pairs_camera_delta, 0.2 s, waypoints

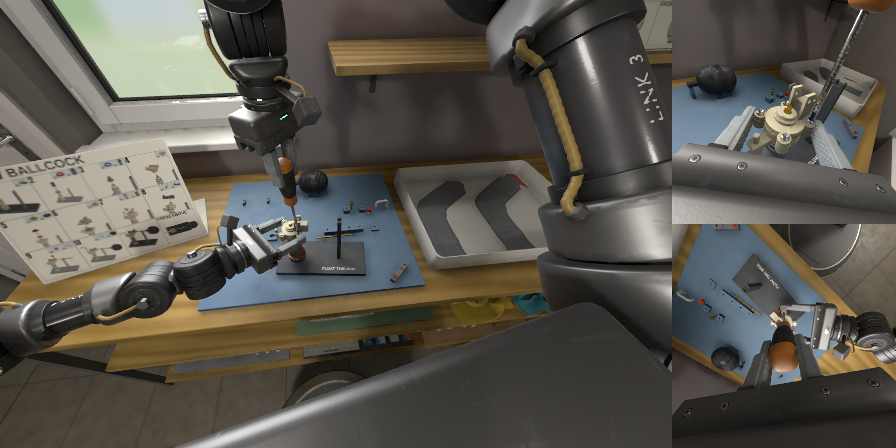R -92 -89 401, 2 65 76, -51 66 -55, 28. L -112 17 554, 70 -38 61, 70 54 -46, 72. Base. Head -16 50. Camera 1398, 0 -65 -76

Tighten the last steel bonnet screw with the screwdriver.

R: position x=+0 y=-3 z=-4 rotation rx=+0.0 ry=-1.3 rz=-1.5 grip=-28 | L: position x=+0 y=+0 z=+0 rotation rx=-0.1 ry=+0.0 rz=+0.0 grip=-10 | base forward=+0 left=+0 turn_left=+0.0
